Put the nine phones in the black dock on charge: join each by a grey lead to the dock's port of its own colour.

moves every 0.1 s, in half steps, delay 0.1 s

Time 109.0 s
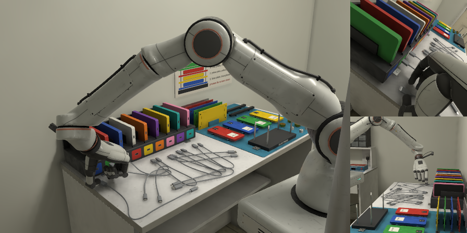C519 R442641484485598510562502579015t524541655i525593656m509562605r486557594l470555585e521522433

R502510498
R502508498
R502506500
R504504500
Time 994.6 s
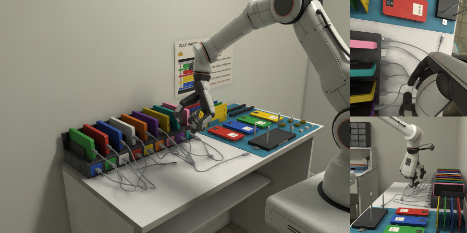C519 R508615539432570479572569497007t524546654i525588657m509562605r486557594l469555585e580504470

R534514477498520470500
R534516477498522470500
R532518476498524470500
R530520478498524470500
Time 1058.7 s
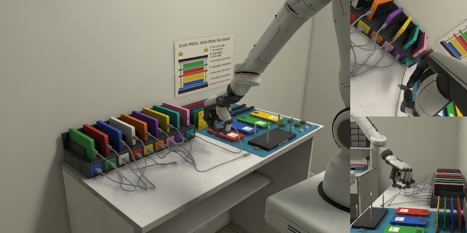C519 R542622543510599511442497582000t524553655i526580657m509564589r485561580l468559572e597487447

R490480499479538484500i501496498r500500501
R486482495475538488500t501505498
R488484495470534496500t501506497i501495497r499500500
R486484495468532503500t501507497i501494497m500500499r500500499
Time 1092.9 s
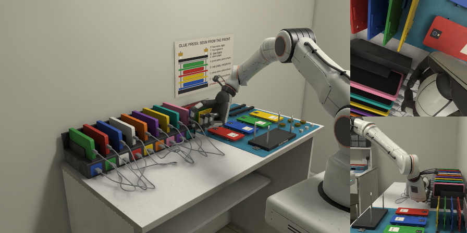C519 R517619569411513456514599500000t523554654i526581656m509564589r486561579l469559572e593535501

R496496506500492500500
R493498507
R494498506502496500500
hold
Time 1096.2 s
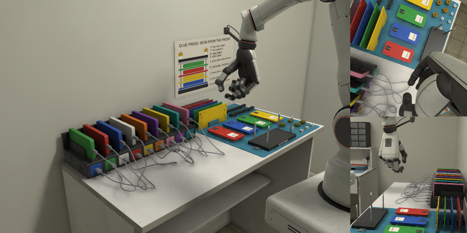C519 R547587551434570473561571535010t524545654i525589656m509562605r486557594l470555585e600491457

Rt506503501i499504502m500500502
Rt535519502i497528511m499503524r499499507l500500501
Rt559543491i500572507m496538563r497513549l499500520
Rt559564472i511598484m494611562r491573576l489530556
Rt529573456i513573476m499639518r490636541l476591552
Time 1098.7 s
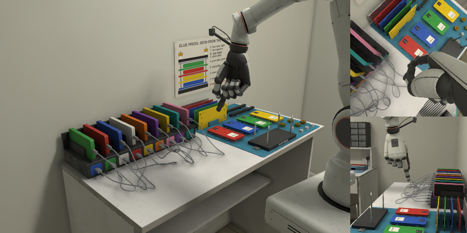C519 R538589541448574458541565564000t546611634i541656672m507557591r486553584l469553578e599489453

R472506478510466501500
R472506480510466501500
R474506480510468501500
R475508482510468501500
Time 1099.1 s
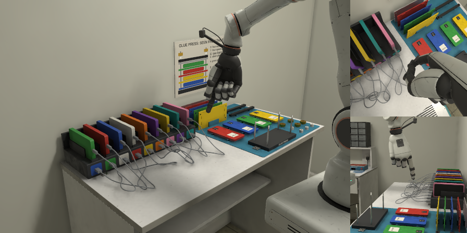C519 R532590536461578451523560577000t546611634i541656672m507558591r486553584l469553578e597489451

R477508484510466501500
R477508486510466501500
R479510488512468501500
R481514490512468503500
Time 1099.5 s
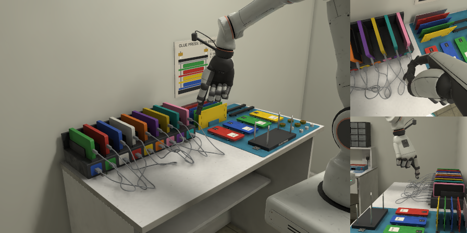C519 R527593533474582449502553584000t546611634i541656672m507558591r486553584l469553578e595489451

R483514493510466503500
R486516497510466501500
R488518497510466501500
R490520499510468501500
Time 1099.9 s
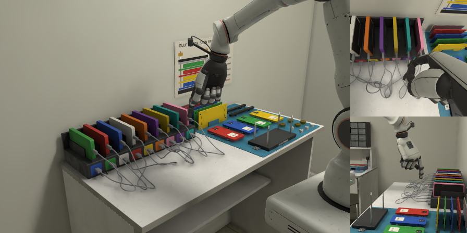C519 R524597532487586450479547586000t546611634i541656672m507558591r486553584l469553578e593490453

R494522502510468501500
R498524504512466501500
R502526506512468503500
R505528508510468503500
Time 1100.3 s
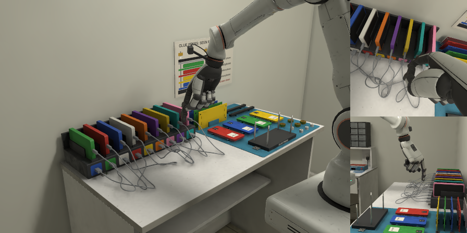C519 R523602533500589455457541581000t546611634i541656672m507558591r486553584l469553578e591492455

R507532511510466501500
R507526509508474501500
R506512504
R504500500502498502500
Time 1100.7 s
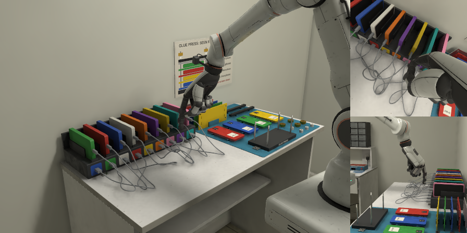C519 R524609535509592462439535571000t546611634i541656672m507558591r486553584l469553578e590494459

R502498498
hold
R502500498
R502504498
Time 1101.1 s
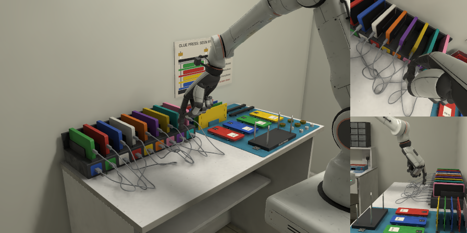C519 R524609535509592463438534571000t546611634i541656672m507558591r486553584l469553578e590493459

R502508500
R500510500
R500510498
R502510498
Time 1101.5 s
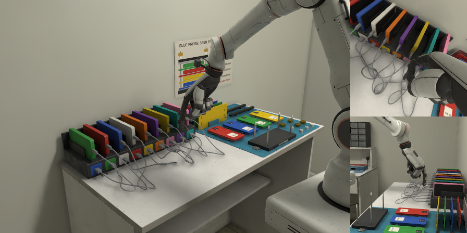C519 R524611536509592463438534571000t546611634i541656672m507558591r486553584l469553578e589494460

R502510498
R502510498
R502508498
R502508500502500500500
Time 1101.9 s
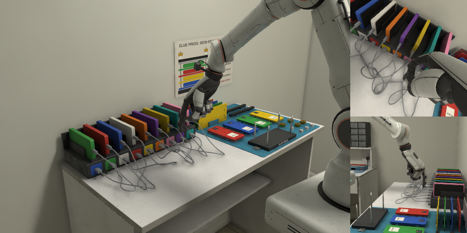C519 R524614535509592463438534571000t546611634i541656672m507558591r486553584l469553578e589494460

R502510500
R502510498
R502510498
R502510498
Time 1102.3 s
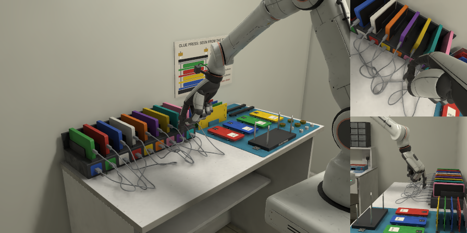C519 R524616536509593464438534571000t546611634i541656672m507558591r486553584l469553578e589495461

R502510498
R500510498
R500510500
R502510500
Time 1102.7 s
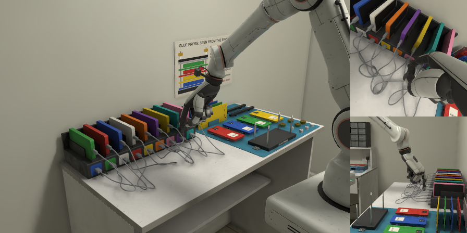C519 R524618535509593463438534571000t546611634i541656672m507558591r486553584l469553578e588496462

R502508500
R502508498
R502510498
R502510498
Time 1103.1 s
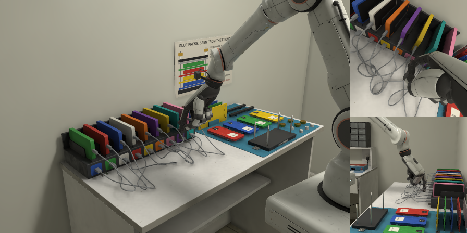C519 R524621536509593464438534571000t546611634i541656672m507558591r486553584l469553578e587496463

R502510498
R500510498
R500510498
R502510500
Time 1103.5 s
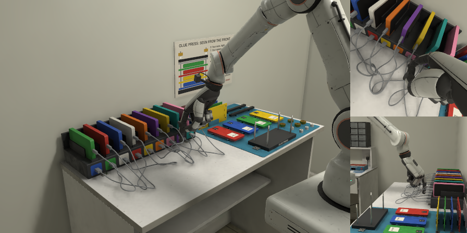C519 R524623536509593464438534571000t546611634i541656672m507558591r486553584l469553578e587497464

R502510500
R502508498
R502508498
R502510498
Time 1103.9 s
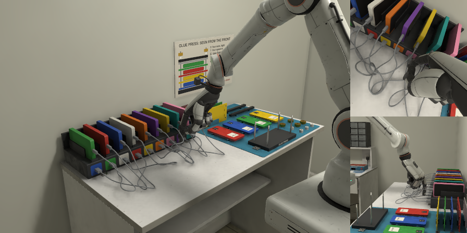C519 R524626536509593463438534571000t546611634i541656672m507558591r486553584l469553578e586498465

hold
hold
hold
R500500500i500499500
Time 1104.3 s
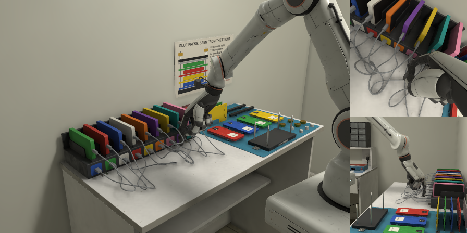C519 R524627536509593464438534571000t546611634i541656672m507558591r486553584l469553578e586498465

R496500504
R494498506498500500500
R494498506
R494498506
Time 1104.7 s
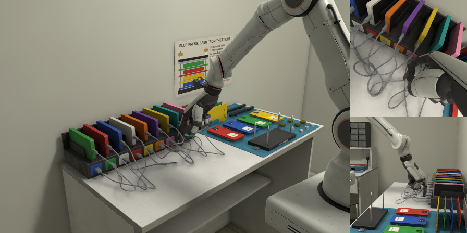C519 R523627536509592463438534571000t546611634i541655673m507558591r486553584l469553578e585499466

R496498504i500501499
R496498502i500502499
R496498502
R496498502i500501500
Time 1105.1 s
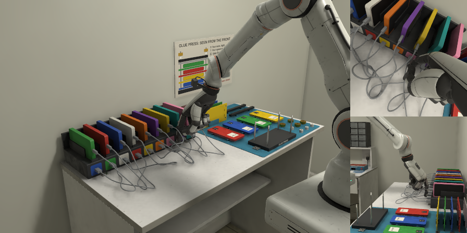C519 R522627537509592463438535571000t546611634i541656672m507558591r486553584l469553578e585500467

R498498502
R498498502
R496498502i500501500
R496498502
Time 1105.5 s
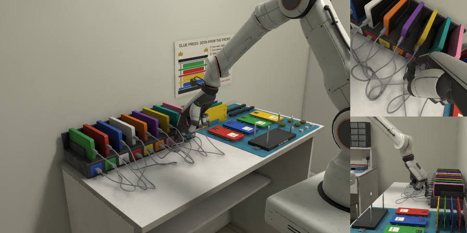C519 R521627538509592463438535571000t546611634i540654673m507558591r486553584l469553578e584500468

Ri501503499
Ri501504499
Ri501505498
Ri501506498
Ri501506497
Ri500516493
Ri499517492
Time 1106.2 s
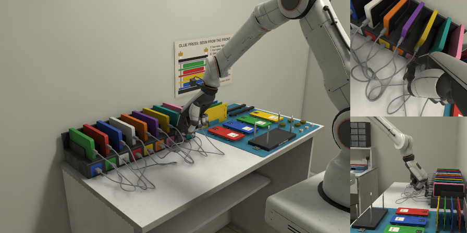C519 R521628538509592463438535571000t546611634i540653673m507558591r486553584l469553578e584501468

Ri498519491
Ri498519491
Ri500519491
Ri502519491
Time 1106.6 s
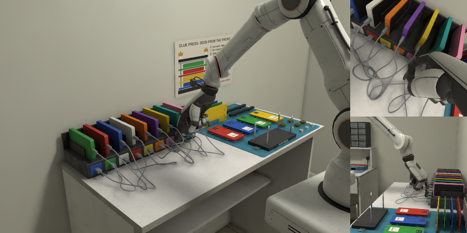C519 R521628537510592462438535570000t546611634i537657672m507558591r486553584l469553578e584500468

Ri504519491
Ri506518491
Ri507518491
Ri508518491
hold
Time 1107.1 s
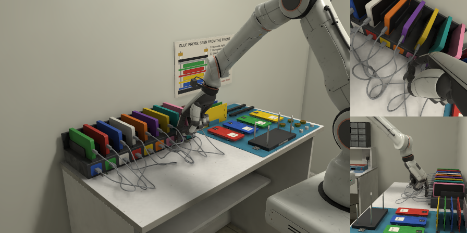C519 R522628537510592462438535570000t546611634i540658672m507558591r486553584l469553578e584500468

Ri506515492
Ri503510494
Ri503511494
Ri504511494
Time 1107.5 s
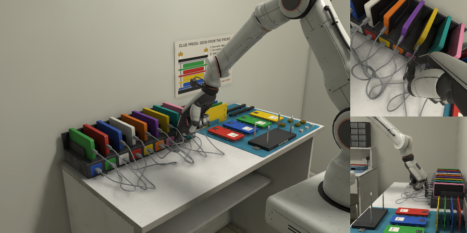C519 R521628538510592462439535571000t546611634i542657672m507558591r486553584l469553578e584500468

Ri506514493
Ri507514492
Ri508517491
Ri508518491
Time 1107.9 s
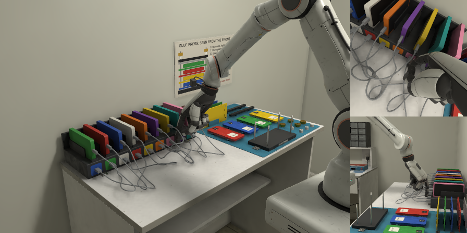C519 R521628538510592462439535571000t546611634i543656672m507558591r486553584l469553578e584501468

Ri508518491
Ri507518491
Ri506518491
Ri503519491
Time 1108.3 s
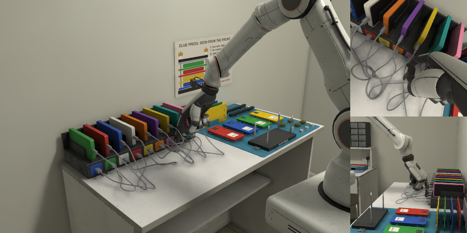C519 R522628538510592462439535571000t546611634i545657671m507558591r486553584l469553578e584500468

Ri501519490
Ri499516492
Ri499513493
Ri493504499
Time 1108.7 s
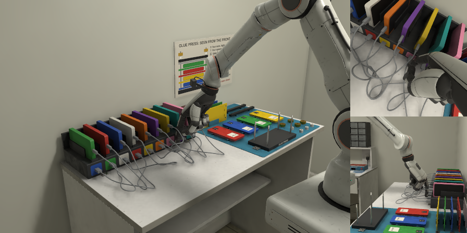C519 R521628537510592462439535570000t546611634i542658672m507558591r486553584l469553578e584500468

Ri488493504
hold
Ri493494502
hold
